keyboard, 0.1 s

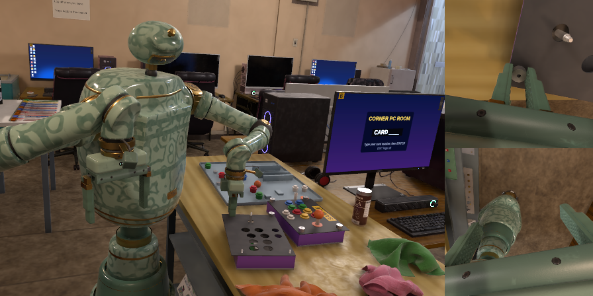R -191 352 731, 1 100 1, -73 1 -68, 110. L 73 555 1194, 0 100 0, 12 0 -99, 19. Base. Camera 1463, 2 27 96, 100 -7 0

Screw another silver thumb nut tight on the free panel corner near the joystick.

L> e12 x19
